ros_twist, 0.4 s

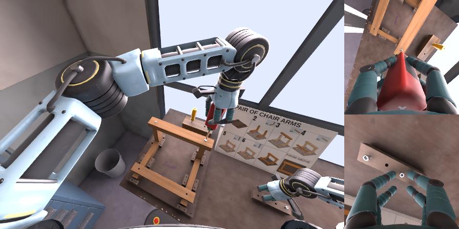R 228 -436 38, 0 0 -100, -6 100 0, 21, tips 19 -19 131, 19 19 131, -19 18 131, -19 -19 131. L 402 -147 382, 1 1 -100, 100 7 1, 17, tips 19 16 130, 19 -17 130, -19 -18 130, -19 18 130. Base. Head 0 49. Camera 131 -3 707, 66 0 -75, 0 -100 0

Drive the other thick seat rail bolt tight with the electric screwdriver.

right_twist: {linear: {x: -0.001, y: 0.000, z: 0.000}, angular: {x: 0.00, y: 0.00, z: 0.00}}
right_gripper: {position: 0.021}
right_thumb: {thumb_x: 0.000, thumb_y: 0.000, thumb_z: 0.000}
right_index: {index_x: 0.000, index_y: 0.000, index_z: 0.000}
right_middle: {middle_x: 0.000, middle_y: 0.000, middle_z: 0.000}
right_ring: {ring_x: 0.000, ring_y: 0.000, ring_z: 0.000}
left_twist: {linear: {x: 0.000, y: 0.002, z: -0.015}, angular: {x: 0.00, y: 0.00, z: 0.00}}
left_gripper: {position: 0.002}
left_thumb: {thumb_x: 0.000, thumb_y: 0.000, thumb_z: 0.000}
left_index: {index_x: 0.003, index_y: 0.001, index_z: 0.000}
left_middle: {middle_x: 0.000, middle_y: 0.000, middle_z: 0.000}
left_ring: {ring_x: 0.000, ring_y: 0.000, ring_z: 0.000}
cmd_vel: {linear: {x: 0.000, y: 0.000}, angular: {z: 0.000}}
head: {pan: 0.00, tilt: 0.00}
